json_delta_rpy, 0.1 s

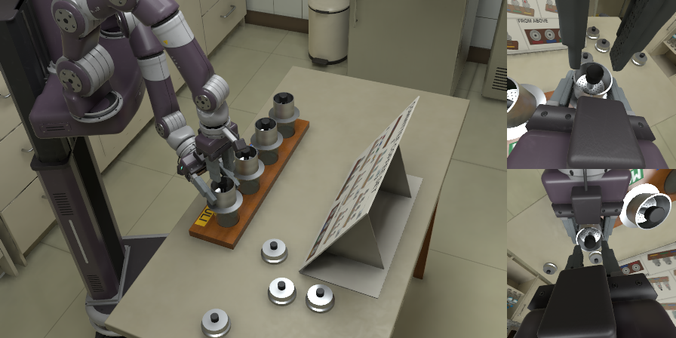R 361 -335 188, 0 0 -100, 66 75 0, 36. L 358 -337 120, 57 -69 -44, -77 -64 0, 62. Base. Camera 483 -1380 1137, -3 74 -67, 100 -2 -7

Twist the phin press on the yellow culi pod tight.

{"left": {"position": {"x": -0.6, "y": 0.5, "z": -0.3}, "grip": 0.53}}
